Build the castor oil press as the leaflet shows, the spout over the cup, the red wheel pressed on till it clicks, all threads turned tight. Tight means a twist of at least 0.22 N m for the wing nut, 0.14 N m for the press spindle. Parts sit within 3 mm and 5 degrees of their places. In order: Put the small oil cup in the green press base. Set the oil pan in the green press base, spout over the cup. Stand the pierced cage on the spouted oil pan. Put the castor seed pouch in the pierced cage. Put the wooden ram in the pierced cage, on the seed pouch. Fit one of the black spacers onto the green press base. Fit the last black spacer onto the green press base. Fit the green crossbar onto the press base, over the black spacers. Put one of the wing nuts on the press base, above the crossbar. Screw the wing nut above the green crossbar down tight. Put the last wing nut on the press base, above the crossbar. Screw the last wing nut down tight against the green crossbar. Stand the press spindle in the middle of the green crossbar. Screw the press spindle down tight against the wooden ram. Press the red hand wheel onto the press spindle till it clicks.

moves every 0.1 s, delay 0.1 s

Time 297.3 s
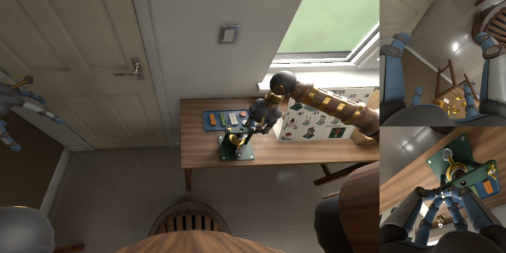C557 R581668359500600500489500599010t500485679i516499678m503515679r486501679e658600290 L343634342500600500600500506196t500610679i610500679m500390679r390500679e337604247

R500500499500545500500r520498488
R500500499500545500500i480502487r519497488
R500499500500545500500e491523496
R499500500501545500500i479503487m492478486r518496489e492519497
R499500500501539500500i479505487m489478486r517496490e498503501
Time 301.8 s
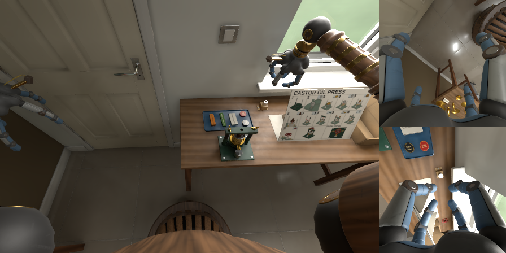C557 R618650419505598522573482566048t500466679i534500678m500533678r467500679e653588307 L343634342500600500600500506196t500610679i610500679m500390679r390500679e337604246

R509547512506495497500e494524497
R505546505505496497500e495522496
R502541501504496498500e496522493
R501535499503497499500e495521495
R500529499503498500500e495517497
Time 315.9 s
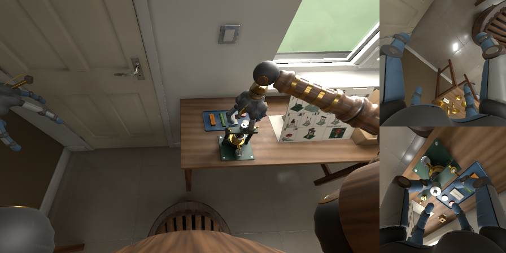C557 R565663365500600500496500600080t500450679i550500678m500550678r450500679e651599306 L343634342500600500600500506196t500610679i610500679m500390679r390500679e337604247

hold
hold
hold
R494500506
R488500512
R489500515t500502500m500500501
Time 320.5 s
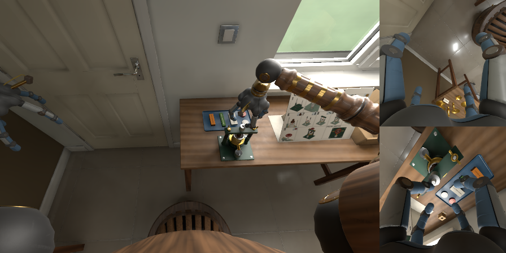C557 R568664369501600501495500600074t500456677i550500678m500550679r450500679e650599305 L343633342500600500600500506196t500610679i610500679m500390679r390500679e336604246

R475501499t500491502
R482500508
R490500513t500504500
R500500515t500507499
R508500515t500509499
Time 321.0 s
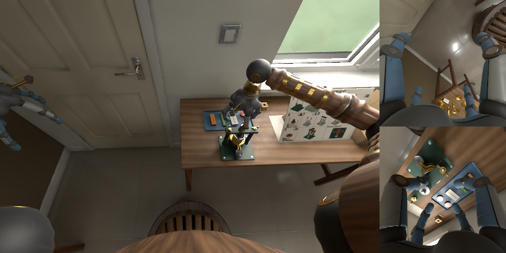C557 R561665371500600500495500600090t500441680i550500678m501550679r450500679e646600312 L343634342500600500600500506196t500610679i610500679m500390679r390500679e337604247

R516500511t500511498e503494499
R522500506t500511498
R524500497
R518500489
R510500484t500495501
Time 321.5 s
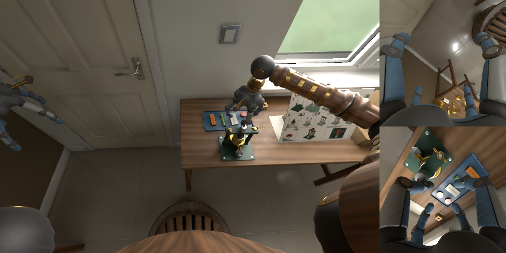C557 R567665374500600500497500600073t500458677i550500678m500550679r450500679e649599308 L343634342500600500600500505196t500610679i610500679m500390679r390500679e337604246

R502500482t500493502
R494500482t500490503
R486500484t500487504
R480500489t500486503
R475501497t500489502
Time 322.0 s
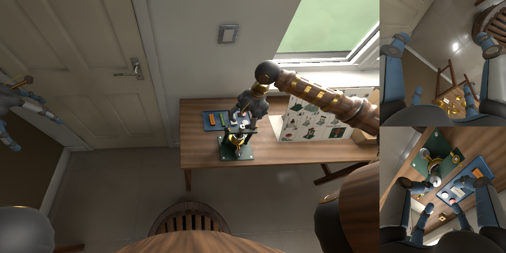C557 R567665368501600500494500600081t500449679i550500678m500550679r450500679e649600306 L343633342500600500600500506196t500610679i610500679m500390679r390500679e336604246

R481501507e488500518
R488500512t500503500
R496500509t500506499
Rt500508499
Rt500507499
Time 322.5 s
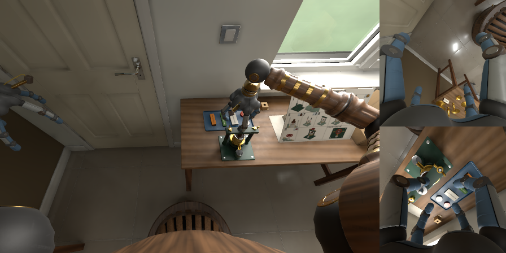C557 R560665371500600500495500600086t500445680i550500678m500550679r450500679e647600312 L343634342500600500600500505196t500610679i610500679m500390679r390500679e337604247

Rt500506499
R502498499t500506499i498500501m500497500r503500500
R496495500t500510499i493500501m499491500r508500500
R492493498t500514499i489500500m499487500r512500500
R501494486t500513500i487500500m500487500r512500500
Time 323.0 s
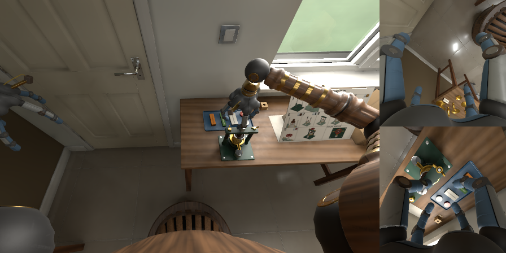C557 R558664371500600500496500600071t500454679i546500679m500545679r455500679e645600313 L343633342500600500600500506196t500610679i610500679m500390679r390500679e337604247

R513495475t500512500i488500500m500493500r511500500
R520496470t500504499i494500498m500494498r505500498
R520498471500496500500t500507497i488500495m500486495r512500495
R513500482499479500500t500510495i483500492m500480492r517500493e512488488
R505500495499461500500t500511496i484500494m500483493r516500494e506478503
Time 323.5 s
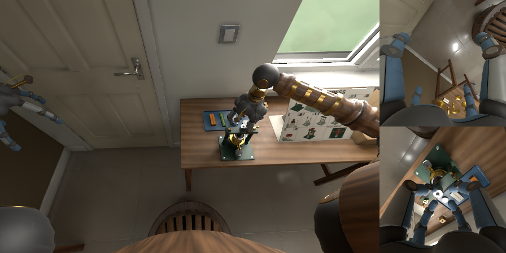C557 R565662359500600501489499599038t500470677i529500676m500528676r471500676e653598302 L343633342500600500600500506196t500610679i610500679m500390679r390500679e337604247

R501500500499453499500t500495503i507500504m500508504r493500504e503477509
R500500500500452500500t500492504i512500506r488500506
R500499499500451500500t500493504
R501499498500451500500i504500502e502479507
R501499499500452500500
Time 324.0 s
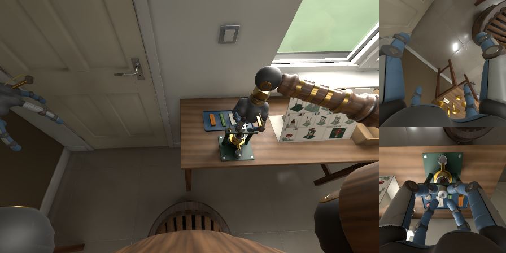C557 R565663358500600500416500553043t500468679i531500678m500531679r469500678e655587305 L343634342500600500600500505196t500610679i610500679m500390679r390500679e337604246

R501499499500452500500
R501499499500451500500e501480506
R501499500500451500500
R501500499500452500500
R500500499500452501500
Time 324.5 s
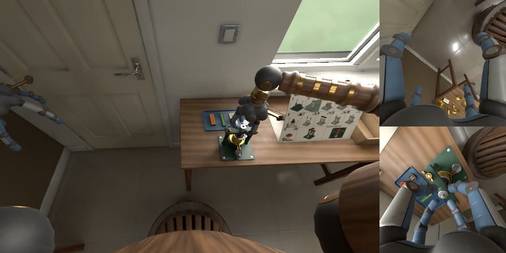C557 R565662358500600500407500464044t500468679i532500679m500531679r469500678e656577308 L343633342500600500600500506196t500610679i610500679m500390679r390500679e337604247

R501499499500452501500e499482505
R501499499500455500500
R501501499500472500500
R501504499
R501505499
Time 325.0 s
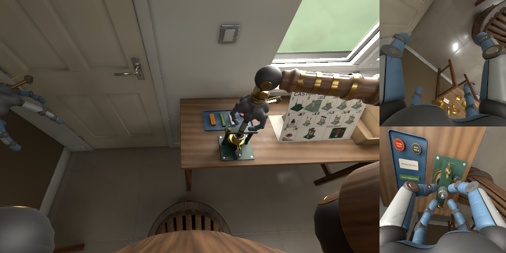C557 R565663358500600500453500412044t500468679i532500679m500532679r469500678e655571310 L343633342500600500600500506196t500610679i610500679m500390679r390500679e337604247

R501505499
R501505499500500500500
R501505498
hold
R500500499
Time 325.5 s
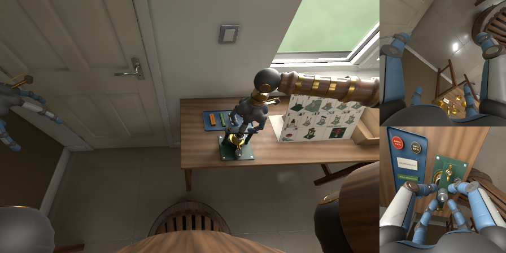C557 R565666358500600499452499412044t500468679i532500679m500532679r469500678e655572310 L343633342500600500600500506196t500610679i610500679m500390679r390500679e337604247

hold
hold
Rt500504500i497500500m500497500r502500500
Rt500506500i495500500m500495500r504500500
Rt500506500i495500500r504500500
Rt500506500i495500500m500495500r504500500
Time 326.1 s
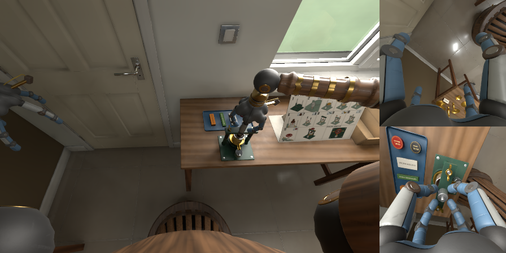C557 R565666358500600500452500412036t500473679i529500679m500528679r471500679e655573310 L343633342500600500600500506196t500610679i610500679m500390679r390500679e337604247

Rt500506500i495500500m500495500r504500500
Rt500506500i495500500m500495500r505500500
Rt500506500i494500500m500495500r505500500
Rt500500499i494500500m500495500r505500500
Ri497500500m500499500r505500500
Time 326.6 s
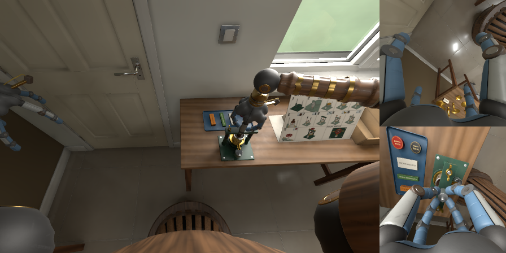C557 R565666358500600500452500412024t500480680i522500680m500523680r477500679e655572310 L343633342500600500600500506196t500610679i610500679m500390679r390500679e337604247

Rt500504498i497500498m500497498r501500499
Rt500512496i489500494m500489494r509500495
Rt500517493i481500489m500481490r517500490
Ri481500489m500481490r517500490
Rt500516491i479500488m500479488r519499489
Rt500517491i477499487m500477487r521499488
Rt500518490i476499486m500476486r522499487
hold
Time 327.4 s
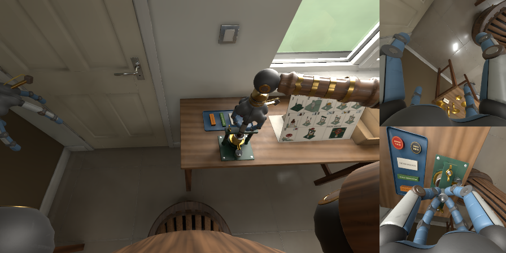C557 R565666358500600500452500412021t500481679i520500679m500521679r479500678e655572310 L343633342500600500600500506196t500610679i610500679m500390679r390500679e337604246

R500499499500503500500
R500499499500520500500
R500499498500538500500
R500499498500546501500
R500499499500547501500e500517495
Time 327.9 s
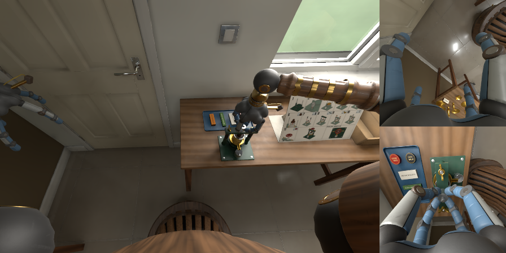C557 R565666358500600500418500443021t500481679i520500679m500521679r480500678e655578308 L343633342500600500600500506196t500610679i610500679m500390679r390500679e337604246

R500499499500547500500
R500499499500547500500
R500499499500547500500
R500499499500547500500e498518496
R500499500500547500500
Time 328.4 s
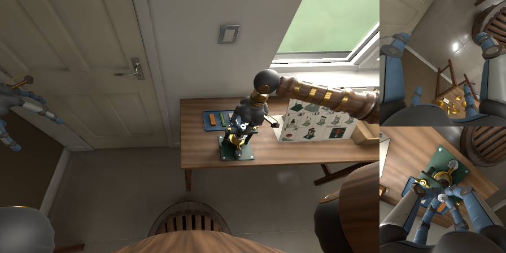C557 R565666358500600500404500529021t500481679i520500679m500521679r480500678e655588305 L343634342500600500600500506196t500610679i610500679m500390679r390500679e337604247

R500499500501547500500
R500499500501547500500
R500499500500546500500e496520496
R500499500500539500500i476503486m496476486r520496488
R500499500501530500500i476507486m493476486r520493488
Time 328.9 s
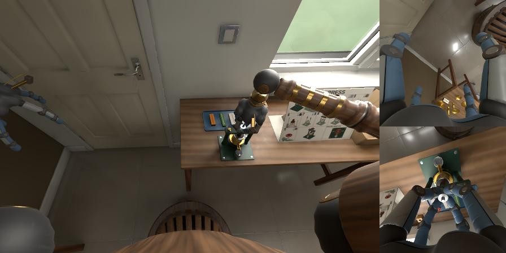C557 R565666358500600499458501591020t500481680i520495679m505521679r481504678e653599302 L343633342500600500600500505196t500610679i610500679m500390679r390500679e336604247

R500498500501517500500
Ri476510486m490477487r519490489
Ri477511486r520488488
Ri477512486m489477486r520487488
Rt500514492i483504490m496482490r516495491
Rt500505497i494503497m497494497r505497497
Rt500499500i501500500m500501500r499500500
R501499500t500499500i501501500r499500500
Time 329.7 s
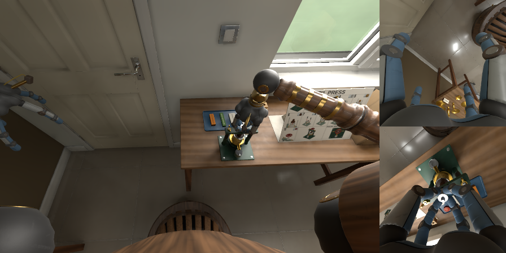C557 R565666358500600500471500596022t500479680i520494679m506521679r479505678e652601301 L343633342500600500600500506196t500610679i610500679m500390679r390500679e337604247

Rt500499500i501501500m500502500r499500500
Rt500499500i502501500m500502500r498500500
Rt500494499i505502499m499506500r494499500
Rt500490498i510504499m496508500r491497500
Rt500493499i507504500m495506500r494496501
Rt500497500r497496501
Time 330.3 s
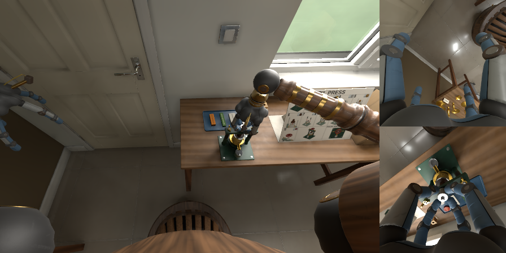C557 R565666358500600500471500596038t500471679i528497678m503528679r472504678e652601301 L343634342500600500600500506196t500610679i610500679m500390679r390500679e337604247

Rt500501500m498501500
Rt500501500i500501500
Rm499500500
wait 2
Rt500505500i495501500m500496500r505500500
hold
Rt500505500i495500500m500495500r506500500
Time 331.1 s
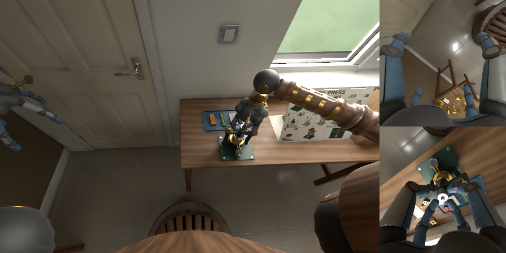C557 R565666358500600500471500596036t500473679i528500679m500528679r473500679e652601301 L343633342500600500600500506196t500610679i610500679m500390679r390500679e337604247

Rt500505500i495500500m500495500r506500500
Rt500505500i495500500m500495500r506500500
Rt500505500i495500500m500495500r506500500
Rt500500499i499500500m500495500r501499500
Rt500505497i493500496m500494497r508499496
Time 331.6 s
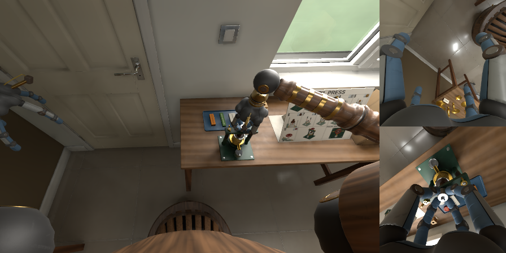C557 R565666358500600500471500596024t500479680i522500680m500522679r479501680e652601301 L343633342500600500600500506196t500610679i610500679m500390679r390500679e337604247

Rt500515492i479500488m500480488r522499487
Rt500524486i467500478m500469478r534500477
Rt500526484i464500476m500466476r537500474
hold
hold
R500498499500513500500i465499476
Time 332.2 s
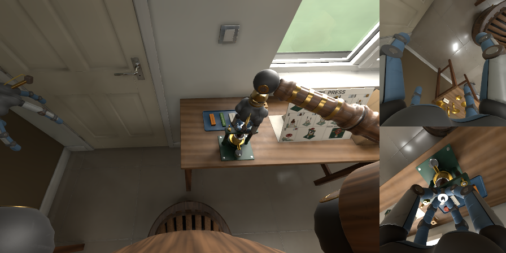C557 R565666358500600500471500596020t500480678i520500678m500520678r481500679e652601301 L343633342500600500600500506196t500610679i610500679m500390679r390500679e337604247

R500498499500525501500
R500498499501529501500e496513496
R500498499501530500500i464503475m495467476r534496475e497508499
R499498499500531500500e500495504
R500498500500529500500i465508475m490467476r533490476e501493504
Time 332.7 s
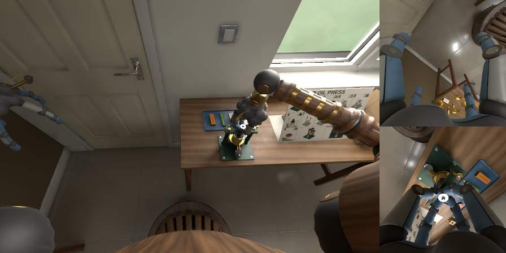C557 R565666358500600500523500597019t500481678i520494678m508519677r483508678e651605300 L343633342500600500600500506196t500610679i610500679m500390679r390500679e336604247

R500498500501518500500i466511476m488467477r533487476
Ri467514477m486467478r533484477
Ri468515477m485468477r533482476
Rt501525484i468516477m484468477r534481475
Rt501519489i473509483m491473483r529488481
Rt500507497i491504496m496491496r510496496
Rt500499500i501500500m500501500r499500500
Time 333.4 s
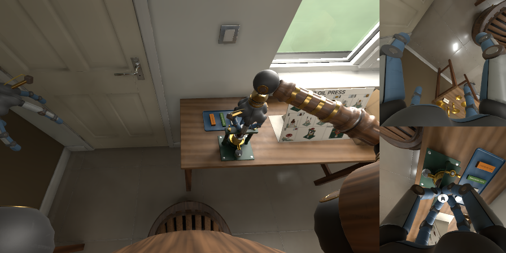C557 R565666358500600500537500593019t500480678i519492677m508519677r483509678e651605300 L343633342500600500600500506196t500610679i610500679m500390679r390500679e337604247

Rt500499500m500501500r499500500
Rt500499499i502501499m500502499r499499499
Rt500499499i502501499m500502499r499499499
Rt500495499i506502500m498506500r493498499
Rt500492499i508505501m495507501r489495500
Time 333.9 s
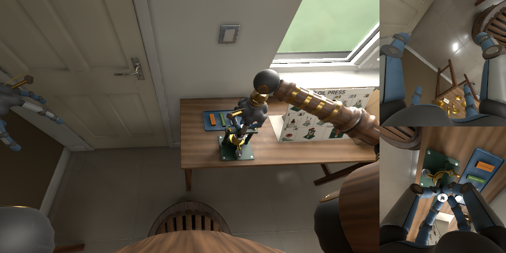C557 R565666358500600501538499592026t500477679i522492677m509522677r479510678e651605300 L343634342500600500600500506196t500610679i610500679m500390679r390500679e337604247

Rt500494500i507506502m494506502r491493501
Ri504505501m495504501r495494501
Rt500500501m497502501r499496501
Rm498502501
Ri501501500r500499500
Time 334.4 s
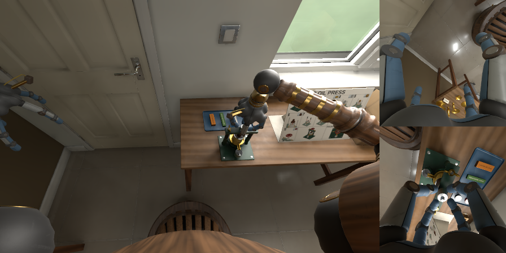C557 R565666358500600501538499592040t500470679i529499678m501529679r470501679e651605300 L343634342500600500600500506196t500610679i610500679m500390679r390500679e337604247

Rr500499500
Rm499500500
R501497499
R501487499
R501475499e502486508
R501468499e506467513
R501466499e507461513
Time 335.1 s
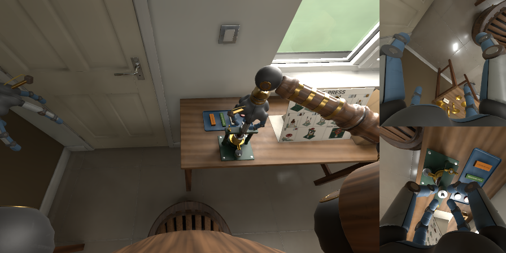C557 R565658358500600501538499592040t500470679i530500678m500530679r470500679e653597303 L343633342500600500600500506196t500610679i610500679m500390679r390500679e337604247

R500468499e504472510
R500474499e501484507
R501485499
hold
hold
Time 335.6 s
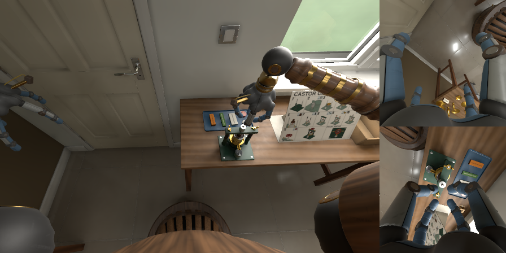C557 R565646358500600501538499592040t500470679i530500678m500530679r470500679e654589306 L343634342500600500600500506196t500610679i610500679m500390679r390500679e337604247

hold
hold
B500498500
B500491500
B501482500
B502472500
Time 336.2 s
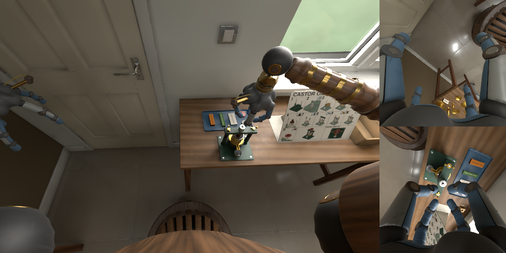C557 R566646358501600501538499592040t500470679i530500678m500530679r470500679e656589306 L344634342501600500600499506196t500610679i610500679m500390679r390500679e338604247

B502464499
B502456499
B503449499
B503443500
B503438500
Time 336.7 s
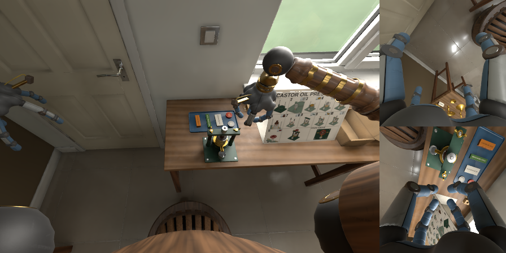C557 R566646358500600501538499592040t500470679i530500678m500530679r470500679e655589305 L343634342500600500600500505196t500610679i610500679m500390679r390500679e337604247

B503435499
B503433498
B503432499
B504432499
B504434499
